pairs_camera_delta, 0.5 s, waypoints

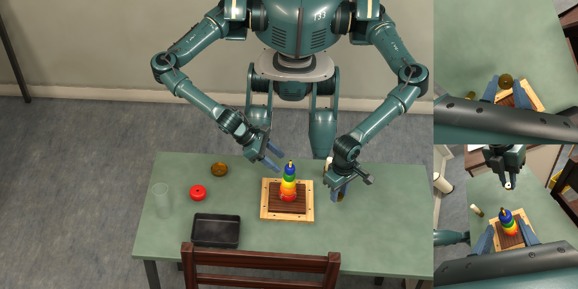R 192 53 1719, 73 58 35, -24 70 -67, 52. L 379 156 1714, 5 70 71, -80 45 -39, 31. Base. Camera 1464, -3 -70 -72

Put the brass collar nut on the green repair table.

R: position x=-1 y=+0 z=+1 rotation rx=+0.0 ry=+0.0 rz=+0.1 | L: position x=+12 y=+57 z=+52 rotation rx=+0.1 ry=+7.4 rz=+7.8 grip=-10 | base forward=+0 left=+0 turn_left=+0.0
